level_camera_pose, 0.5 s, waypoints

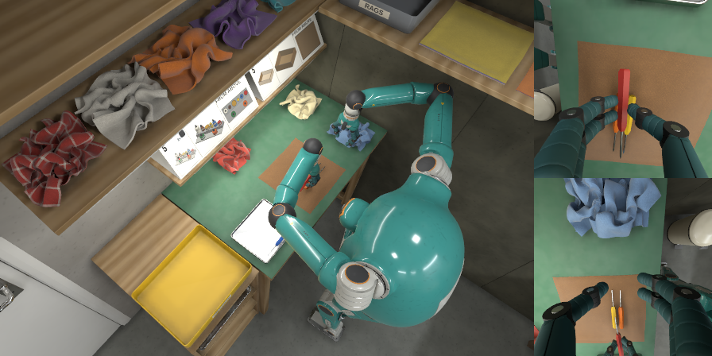R 343 1278 958, -1 100 0, 79 0 -62, 39, tips 0 -29 145, 12 28 147, -12 28 147. L 184 1354 792, 1 100 0, -82 1 58, 11, tips 0 14 145, 12 -14 147, -12 -14 147. Base. Camera 1422, 1 86 51, 100 -1 0
R586820489499600500579500438039t500500500i500500500m500500500 L546838448501600500418501558011t500500500i500500500m500500500 B500500500

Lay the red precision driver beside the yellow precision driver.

R586820489499600500579501438040 L554846459500600500421500562000t500489496i500508497m500509497
